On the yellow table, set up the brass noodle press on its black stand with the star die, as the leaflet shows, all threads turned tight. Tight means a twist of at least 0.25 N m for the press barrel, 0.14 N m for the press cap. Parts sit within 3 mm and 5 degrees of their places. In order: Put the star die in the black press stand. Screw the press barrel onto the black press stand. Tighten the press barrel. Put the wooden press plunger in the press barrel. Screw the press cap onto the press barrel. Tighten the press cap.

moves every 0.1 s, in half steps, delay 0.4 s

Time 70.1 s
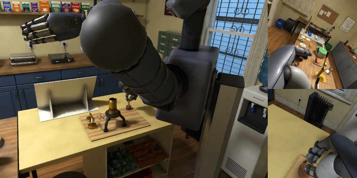C523 R497667587480594528580500560010t515535625i523559625m506559626r490540566l479539560e556586561 L433520405424537553559509580096t515512623i521394624m504394625r487393622l472396602e495512322

Rt501512496i499496498l501500497
Rt501511497r500500497
Ri499495498m499494497r500500497l501501498
Rl500500498
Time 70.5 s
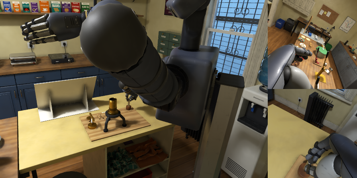C523 R497667587480594528580500560008t515536624i524558626m506558625r490540565l479539559e556586561 L433520405424537553559509580096t515512623i521394624m504394625r487393622l472396602e495512322

Rr500500497l500500498
Rt501511496l500500498
R500488498500498500500r500501497l500501498
R498466496500494500500l500501498
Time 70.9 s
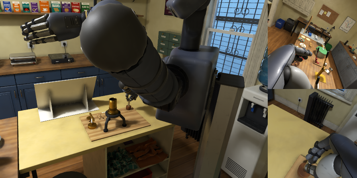C523 R497667587480594528580500560007t515536624i524558625m506558625r490540561l479540556e556586561 L433520405424537553559509580096t515512623i521394624m504394625r487393622l472396602e495512322

R495442489498488500500t501510497l500501498
R489422473498480498500r499501499e520458516
R482410458498474498500e517458514
R478410445498470498500t501513496i499494498m500493497r500501499l500501499e513460511
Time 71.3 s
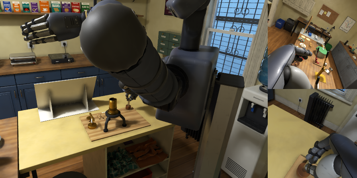C523 R497665586480594527580500561007t515537624i524558625m506558625r490540558l479540553e557585561 L433520405424537553559509580096t515512623i521394624m504394625r487393622l472396602e495512322

R472416439498470498500t501514495i499493498m500492496r500501499
R471420435498470498500
R469424430498470498500r500501499
R467428428498470500500
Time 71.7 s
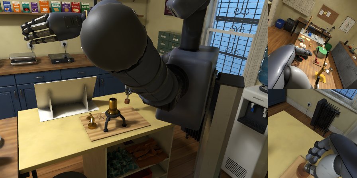C523 R494648579476594523569500573007t515537624i524558625m506558625r490541557l478541552e561578564 L433520405424537553559509580096t515512623i521394624m504394625r487393622l472396602e495512322

R466430424500470500500
R466432422500470500500e468474499
R464436420500468502500
R463442418500468502500
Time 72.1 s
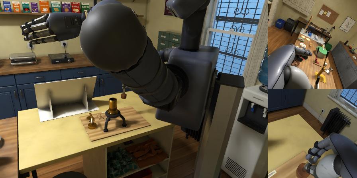C523 R488631564473595516550500586006t515537624i524558625m506558625r490542556l478542551e560572565 L433520405424537553559509580096t515512623i521394624m504394625r487393622l472396602e495512322

R463454416500470502500
R463470414500472502500
R469494430500476502500e455498485
R480518458500482502500e477502491
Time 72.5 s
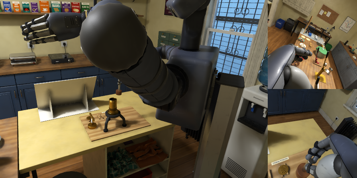C523 R480616547469595509529500596006t515537624i524558625m506558625r490543556l478542551e554567565 L433520405424537553559509580096t515512623i521394624m504394625r487393622l472396602e495512322

R492524481500490502500
R501514494500496502500
hold
hold
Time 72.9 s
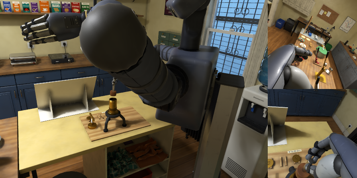C523 R473612530467594503510500600006t516537624i524558625m506558625r490543556l478542551e543566561 L433520405424537553559509580096t515512623i521394624m504394625r487393622l472396602e495512322

hold
R498502498502500496500
R498506498507500493500
R500512498509500493500
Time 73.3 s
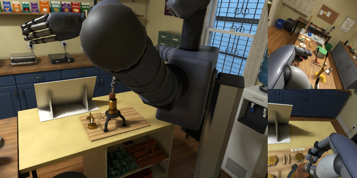C523 R473615529466594502507500600006t516537624i524558625m506558625r490543556l478542551e542567561 L434520405424537553559509580096t515512623i521394624m504394625r487393622l472396602e495512322

R500516498507500495500
R500520498
R500522500t501509497i498495498m500494497
R500514500
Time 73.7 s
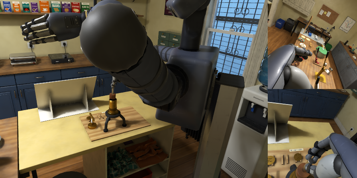C523 R473616529469595505507496600006t516537624i524558625m506558625r490543556l478542551e540567560 L433520405424537553559509580096t515512623i521394624m504394625r487393622l472396602e495512322

hold
hold
R500520498
R500542498
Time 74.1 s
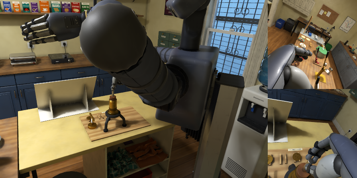C523 R473620529470595507507494600006t516537624i524558625m506558625r490543556l478542551e538569559 L433520405424537553559509580096t515512623i521394624m504394625r487393622l472396602e495512322

R500556500
R500556500e497520494
R500544500
R500528500t501511496m499493497
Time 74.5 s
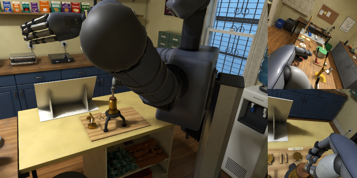C523 R473623528470595507506494600007t516536624i523558625m506558625r490543556l478542551e538570559 L433520405424537553559509580096t515512623i521394624m504394625r487393622l472396602e495512322

R500514500t501510498m499494498
Rt500507498i500497499m500496498
Rt500502499i500499499m501499499
R502496500t500499500i500501500m501501500
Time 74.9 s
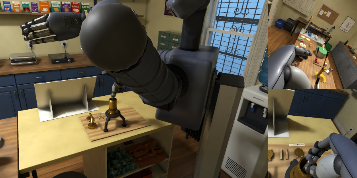C523 R473634528470595507506494600007t516536624i523558625m506558625r490543556l478542551e538575557 L433520405424537553559509580096t515512623i521394624m504394625r487393622l472396602e495512322

Rt500498500i500502500m500502500
R500498500t500497500i500503500m500503500
Rt500497500i500504500m500504500
Rt500496500i500502500r500499502l500499502
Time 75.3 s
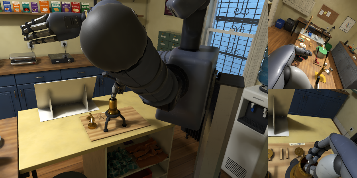C523 R473635528470595507506494600008t515536624i524558625m507558625r490543556l478542551e538576557 L433520405424537553559509580096t515512623i521394624m504394625r487393622l472396602e495512322

Ri500502500r500499503l500499503
Rr500498507l501498506e506522497
Rl500499504e515546494
Rr500500504l500500503e519556490
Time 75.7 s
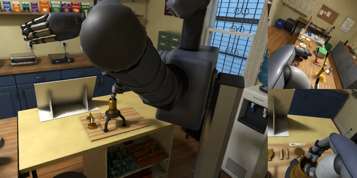C523 R473634528470595507506494600015t515532625i524562625m507562625r490543556l478542551e538576557 L433520405424537553559509580096t515512623i521394624m504394625r487393622l472396602e495512322

Rr500500502l500500502e519556488
Rr500500502e518556484
Rr500500502e518556482
R500498500t500497500i500503501m500504500r500500502l501500501e514548481
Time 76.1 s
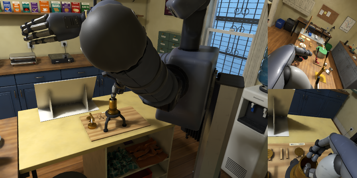C523 R473634528470595507506494600019t515530624i524563625m507563625r490540563l478540556e539581557 L433520405424537553559509580096t515512623i521394624m504394625r487393622l472396602e495512322

R498488498502494500500t500496500i500504501e505516492
R496476498504488498500i500503500e499488506
R488474499508480499500l500499501e497478510
R478484496512472499500e497480510
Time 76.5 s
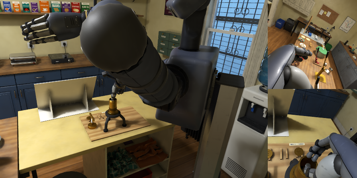C523 R473634528471595507507495600019t515530624i524564625m507563625r490540565l478540558e544593554 L433520405424537553559509580096t515512623i521394624m504394625r487393622l472396602e495512322

R470492495512466499500e497480508
R468500495512464497500
R466504494512464497500
R468508495512464497500
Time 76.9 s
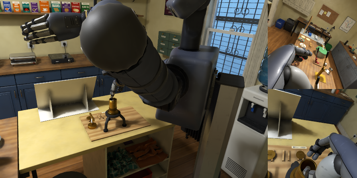C523 R471630528470595508495490599026t515526624i524567625m507567625r490540566l479539559e544593554 L433520405424537553559509580096t515512623i521394624m504394625r487393622l472396602e495512322

R468510495512464497500
R470512495512464497500
R471514493512464497500
R471514493511464495500
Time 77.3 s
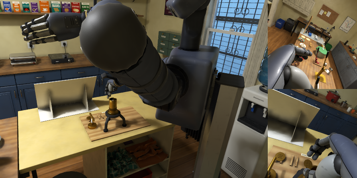C523 R464630527470595509469481593026t515526624i524567625m507567625r490540566l479539560e544589555 L433520405424537553559509580096t515512623i521394624m504394625r487393622l472396602e495512322

R470516495511464495500
R472518497511464495500
R474518497509464493500
R474520495509464491500
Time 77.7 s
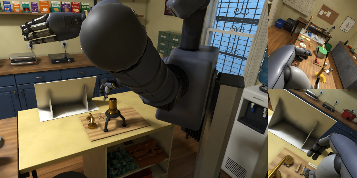C523 R457633525470595510444474579026t515526624i524567625m507567625r490540566l479539560e544588556 L433520405424537553559509580096t515512623i521394624m504394625r487393622l472396602e495512322

R474522495509464491500
R476522495507464493500
R476522497505464490500
R478524498505464490500e492482503
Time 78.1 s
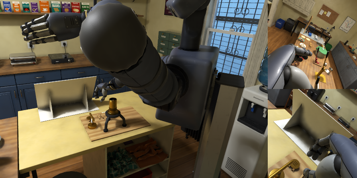C523 R451637524473596510424472559026t515526624i524567625m507567625r490540566l479539560e545586557 L433520405424537553559509580096t515512623i521394624m504394625r487393622l472396602e495512322

R480526496505462490500
R482526496503464488500
R482526498503464488500
R484528498501464488500
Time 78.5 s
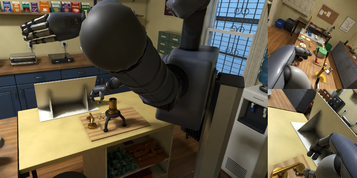C523 R446642523477597508409476534026t515526624i524567625m507567625r490540566l479539560e544584558 L433520405424537553559509580096t515512623i521394624m504394625r487393622l472396602e495512322

R488530499501464488500
R488530499501464488500
R490530499499464488500e461458490
R492530499497464488500e450454483
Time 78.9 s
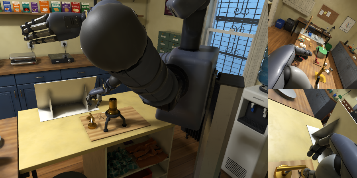C523 R442648523484598506402483507026t515526624i524567625m507567625r490540566l479539560e541580557 L433520405424537553559509580096t515512623i521394624m504394625r487393622l472396602e495512322

R494528501497466488500e458468481
R494526501499470490500e472500483
R496520500499474492500e485522486
R498514500497480494500
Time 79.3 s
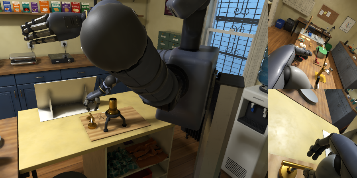C523 R440655522492600503402493480026t515526624i524567625m507567625r490540566l479539560e534574556 L433520405424537553559509580096t515512623i521394624m504394625r487393622l472396602e495512322

R502510498498488496500
hold
hold
R500512498
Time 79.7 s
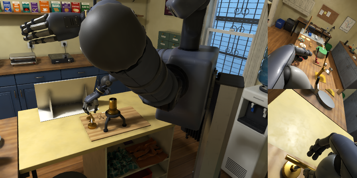C523 R439660522499600501408499460026t515526624i524567625m507567625r490540566l479539560e527572552 L433520405424537553559509580096t515512623i521394624m504394625r487393622l472396602e495512322

R500524498
R502526498
R500520500
R500518500
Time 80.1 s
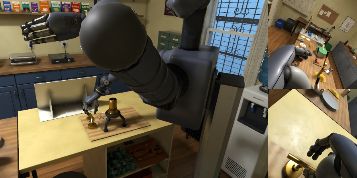C523 R439661522500600500410500457026t515526624i524567625m507567625r490540566l479539560e527575551 L433520405424537553559509580096t515512623i521394624m504394625r487393622l472396602e495512322

R500514500
R500508500
hold
hold
